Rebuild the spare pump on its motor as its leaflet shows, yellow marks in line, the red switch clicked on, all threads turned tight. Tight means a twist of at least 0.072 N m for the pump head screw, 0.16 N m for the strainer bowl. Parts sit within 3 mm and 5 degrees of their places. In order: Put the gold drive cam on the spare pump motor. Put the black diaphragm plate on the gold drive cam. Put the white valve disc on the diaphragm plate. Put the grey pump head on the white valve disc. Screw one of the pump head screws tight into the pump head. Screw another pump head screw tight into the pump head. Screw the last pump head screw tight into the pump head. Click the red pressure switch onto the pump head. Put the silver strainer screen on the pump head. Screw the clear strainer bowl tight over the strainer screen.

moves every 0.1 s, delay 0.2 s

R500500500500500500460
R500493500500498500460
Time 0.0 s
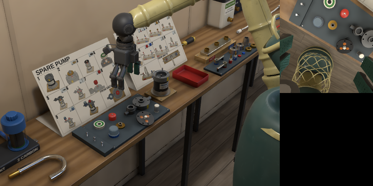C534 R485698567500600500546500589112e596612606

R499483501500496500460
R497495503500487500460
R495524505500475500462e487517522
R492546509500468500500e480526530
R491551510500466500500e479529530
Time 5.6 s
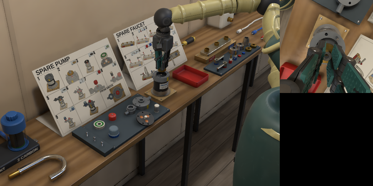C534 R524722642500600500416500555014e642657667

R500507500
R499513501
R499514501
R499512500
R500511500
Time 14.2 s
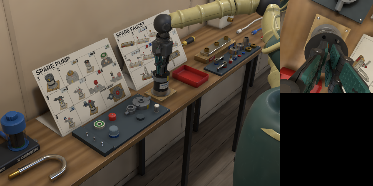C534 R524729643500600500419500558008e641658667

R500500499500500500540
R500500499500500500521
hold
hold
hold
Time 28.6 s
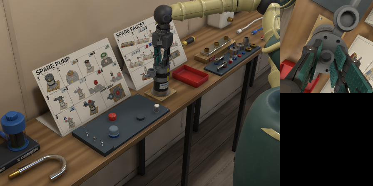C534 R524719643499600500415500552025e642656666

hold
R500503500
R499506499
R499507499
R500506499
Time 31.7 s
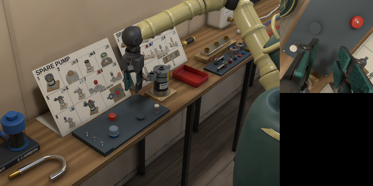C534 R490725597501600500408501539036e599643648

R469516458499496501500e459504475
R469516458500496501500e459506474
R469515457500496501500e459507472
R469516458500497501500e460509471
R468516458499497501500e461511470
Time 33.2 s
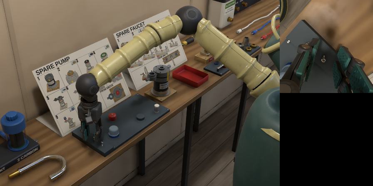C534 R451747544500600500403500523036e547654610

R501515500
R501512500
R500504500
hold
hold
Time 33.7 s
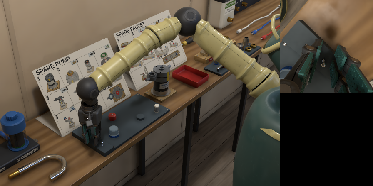C534 R452751544500600500403500523026e546655610

hold
hold
hold
R500500499500500500481
hold
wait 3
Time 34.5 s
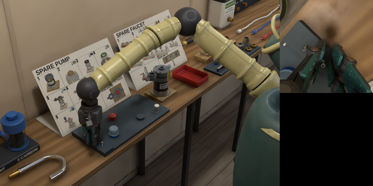C534 R452751544500600500403500523016e546655609

R500500500500500500497
R500499500500500500505
hold
hold
hold
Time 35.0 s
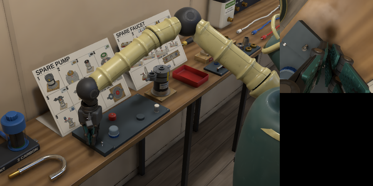C534 R451751544500600500403500523008e546655609

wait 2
R500487500e502498502
R502474501e507492503
R508469509500498500500e514487509
R516471518500496500500e521487517
R524477529500493500500e527489527
R530483536500491499500e532492534
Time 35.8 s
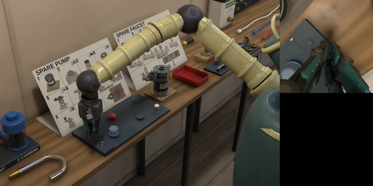C534 R453742545500600500403500522008e549652611

R533485538500490499500e535493536
R533486539500490499500e537496536
R533486539500490499500e538497535
R534486540500490499500e539499534
R533486539501490499500e539500532
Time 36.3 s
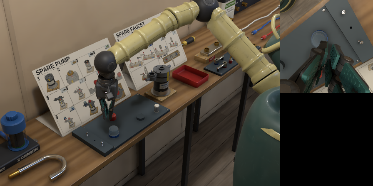C534 R468732564499600500400499506008e567647629

R533486539501490499500e540502530
R533486539501490499500e541504529
R533486539500490499500e542506528
R533485539500490499500e543506526
R533486539500490499500e542508524
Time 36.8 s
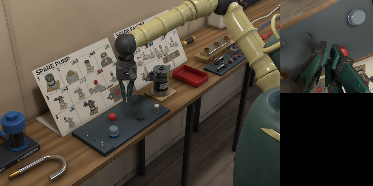C534 R486725586500600500401500488008e589648647

R533486539501490499500e543510523
R533486540501490500500e543511522
R533486539501490499500e542512520
R533486539500490499500e542514518
R533489540500490499500e542517517
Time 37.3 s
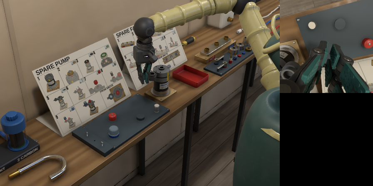C534 R502718605499600500404499471008e613653660

R532492539501490499500e539517515
R527496532501492499500e532516512
R520500524501494499500
R510501513
R503500504
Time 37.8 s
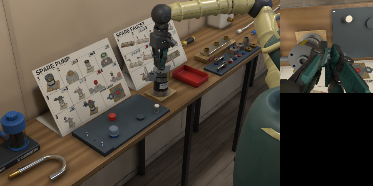C534 R521712628499600500412499453008e635662669

hold
R500500499500499500500
hold
hold
R499505498
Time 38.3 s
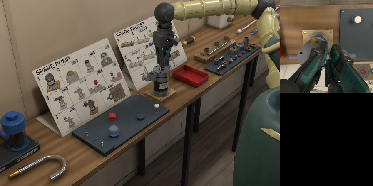C534 R524712631500600500413500450008e638664670

R499509497
R500510498
R501509499
R501511499
R500514499
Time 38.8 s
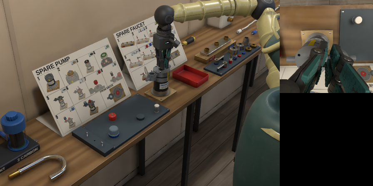C534 R524715631500600500413500450008e638664671

R499513500
R499510500
R500505499
hold
hold
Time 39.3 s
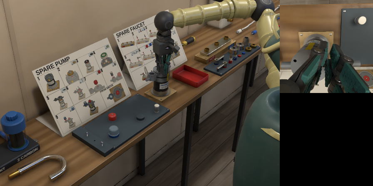C534 R524722631500600500413500450008e638666672

hold
R500502500
R500503500
R501504499
R501504499
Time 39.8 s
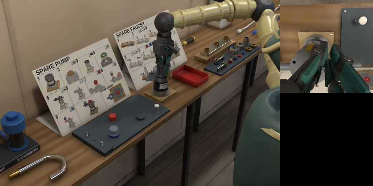C534 R524723631500600500413500450008e638666672

hold
R500501499500502500500
R499501499500510500500e498501500
R498501498499519500500
R496501498499527500500
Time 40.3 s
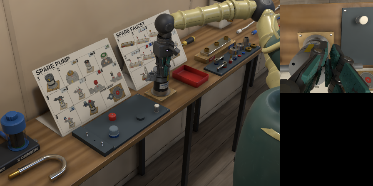C534 R524724631499600500412500453008e638667672

R496501498500531499500
R496501499500527499500
R497501499500520500500e498497499
R499501499500511500500
hold
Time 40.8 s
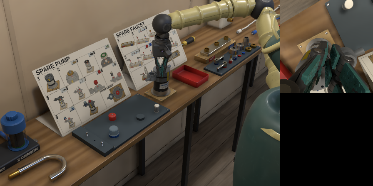C534 R522724630500600500400500498008e636663670

hold
R504501497499500500510
R506500497499500500505
R507500502
R502501510
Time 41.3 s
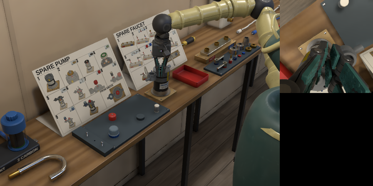C534 R522724630500600500400500504008e636663670

R497501511500501499500
R492501505
R491500494
R496499485
R503499488
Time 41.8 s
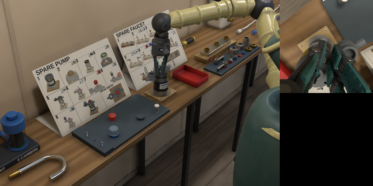C534 R521724633500600500400500504013e636663670

R508499495
R508499505
R504500513e507508504
R497500511e499505502
R492500504e491499499
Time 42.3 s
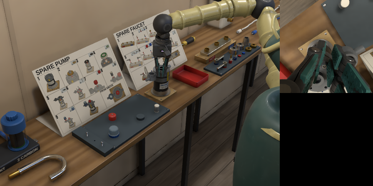C534 R522724630499600500400499503014e637662670

R491499493e491496498
R496499486
R503500487
R508500495
R508499506
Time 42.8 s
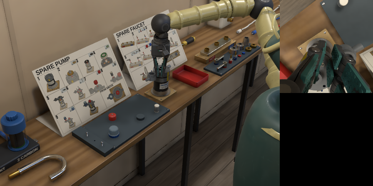C534 R521724630501600500400501504013e635663670

R504499513
R497500511
R492500504
R491500493
R496499485
